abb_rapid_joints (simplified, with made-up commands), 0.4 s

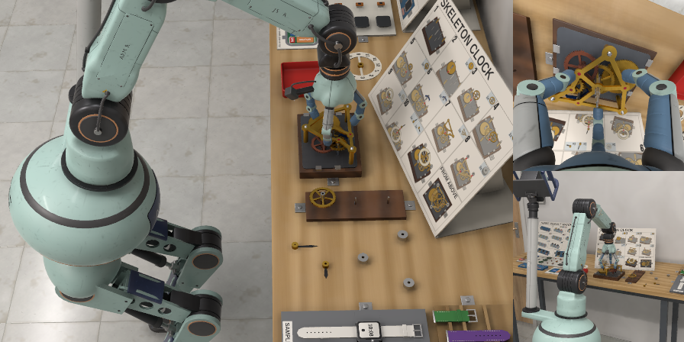R joints 0 9 103 0 57 -75, 437 -3 72, 0 0 -100, 27 96 0, 76, tips 0 -45 146, 39 23 147, -41 23 146. Torso joints 148. Base. Camera 302 -1231 1315, -2 66 -75, 100 -2 -4
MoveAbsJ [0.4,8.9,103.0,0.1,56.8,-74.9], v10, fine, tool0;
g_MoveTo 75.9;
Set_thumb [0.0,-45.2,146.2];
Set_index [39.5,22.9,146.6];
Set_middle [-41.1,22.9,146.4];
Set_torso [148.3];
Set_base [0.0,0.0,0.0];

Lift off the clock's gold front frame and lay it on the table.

MoveAbsJ [0.5,7.1,100.8,0.2,60.8,-75.0], v80, fine, tool0;
g_MoveTo 60.9;
Set_thumb [0.0,-34.4,144.4];
Set_index [27.4,15.1,144.6];
Set_middle [-28.2,15.9,144.4];
Set_base [0.1,0.1,0.0];
